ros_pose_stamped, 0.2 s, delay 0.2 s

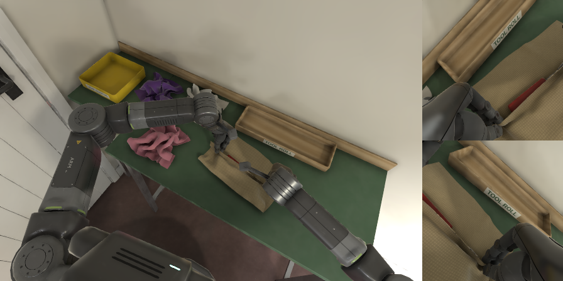R 527 -108 23, -10 -1 -99, 99 -1 -10, 0, tips 15 40 125, 24 50 126, 7 49 126, -10 41 57, -21 40 52. L 565 97 26, -34 0 -94, -88 34 31, 0, tips 14 -38 125, 23 -48 125, 6 -49 126, -10 -41 59, -21 -40 54. Base. Camera 164 -59 775, 47 23 -85, 49 -87 4
right_pose: {position: {x: 0.5274, y: -0.1080, z: 0.0232}, orientation: {x: -0.709, y: -0.703, z: 0.037, w: 0.033}}
right_gripper: {position: 0.0000}
right_thumb: {thumb_x: 0.0151, thumb_y: 0.0398, thumb_z: 0.1251}
right_index: {index_x: 0.0240, index_y: 0.0503, index_z: 0.1255}
right_middle: {middle_x: 0.0069, middle_y: 0.0491, middle_z: 0.1263}
right_ring: {ring_x: -0.0097, ring_y: 0.0407, ring_z: 0.0571}
right_little: {little_x: -0.0213, little_y: 0.0403, little_z: 0.0515}
left_pose: {position: {x: 0.5651, y: 0.0967, z: 0.0260}, orientation: {x: 0.565, y: -0.808, z: -0.097, w: 0.140}}
left_gripper: {position: 0.0000}
left_thumb: {thumb_x: 0.0143, thumb_y: -0.0378, thumb_z: 0.1252}
left_index: {index_x: 0.0233, index_y: -0.0483, index_z: 0.1251}
left_middle: {middle_x: 0.0060, middle_y: -0.0486, middle_z: 0.1264}
left_ring: {ring_x: -0.0097, ring_y: -0.0407, ring_z: 0.0587}
left_little: {little_x: -0.0212, little_y: -0.0400, little_z: 0.0535}
base: {forward: 0.0000, left: 0.0000, turn_left: 0.000}

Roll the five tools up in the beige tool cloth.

right_pose: {position: {x: 0.5192, y: -0.1068, z: 0.0411}, orientation: {x: -0.709, y: -0.704, z: 0.038, w: 0.033}}
right_thumb: {thumb_x: 0.0160, thumb_y: 0.0551, thumb_z: 0.1195}
right_index: {index_x: 0.0218, index_y: 0.0433, index_z: 0.1227}
right_middle: {middle_x: 0.0055, middle_y: 0.0410, middle_z: 0.1217}
right_ring: {ring_x: -0.0101, ring_y: 0.0430, ring_z: 0.0559}
right_little: {little_x: -0.0216, little_y: 0.0420, little_z: 0.0510}
left_pose: {position: {x: 0.5586, y: 0.0991, z: 0.0426}, orientation: {x: 0.568, y: -0.812, z: -0.077, w: 0.111}}
left_thumb: {thumb_x: 0.0160, thumb_y: -0.0537, thumb_z: 0.1198}
left_index: {index_x: 0.0217, index_y: -0.0428, index_z: 0.1232}
left_middle: {middle_x: 0.0054, middle_y: -0.0413, middle_z: 0.1220}
left_ring: {ring_x: -0.0106, ring_y: -0.0424, ring_z: 0.0564}
left_little: {little_x: -0.0215, little_y: -0.0417, little_z: 0.0513}
